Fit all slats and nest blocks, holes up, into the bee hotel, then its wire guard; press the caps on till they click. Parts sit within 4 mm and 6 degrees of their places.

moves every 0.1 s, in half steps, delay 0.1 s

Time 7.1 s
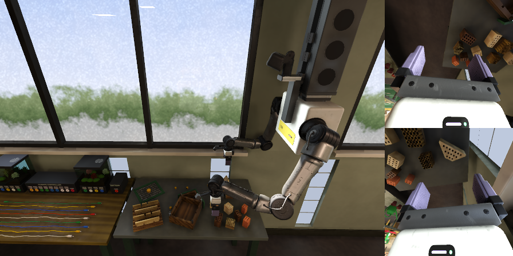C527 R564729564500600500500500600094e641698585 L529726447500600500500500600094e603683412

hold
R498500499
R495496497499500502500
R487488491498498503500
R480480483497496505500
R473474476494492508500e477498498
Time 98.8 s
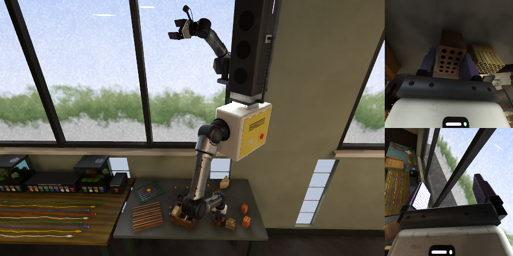C527 R468493549407501537529441575094e557543577 L541784475500600500594500467053e499694420

L500500500500500500460
L500500500500500500460
L500500500500500500490
L500500500500500500490
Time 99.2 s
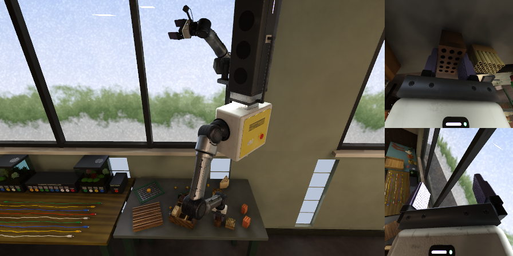C527 R468493549407501537529441575094e557543577 L541784474500600500594500467042e499694420

L500498500500500500490
L500486500
L500468500
L498440499
L490418500
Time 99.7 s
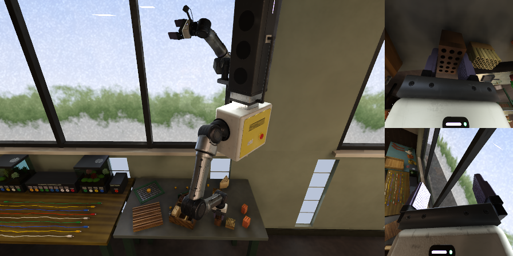C527 R468493549407501537529441575094e557543577 L541779474500600500594500467042e499693418

L463420500e452468481
L433434501
L409452504
L402464503
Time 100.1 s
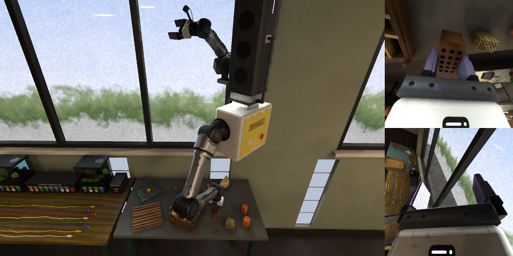C527 R468493549407501537529441575094e557543577 L532763475500600500594500467042e490686414

L397472503
L396476502
L397480503
L399488504
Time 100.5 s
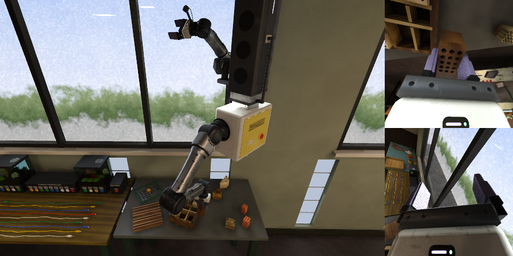C527 R468493549407501537529441575094e557543577 L507757475500600500594500467042e471673413

L413502502
L433516501
L463524500
L484522501
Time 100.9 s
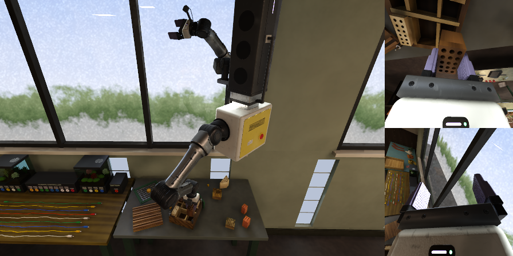C527 R468493549407501537529441575094e557543577 L493759475500600500594500467042e465667413

L500514500
hold
hold
hold
L500514500
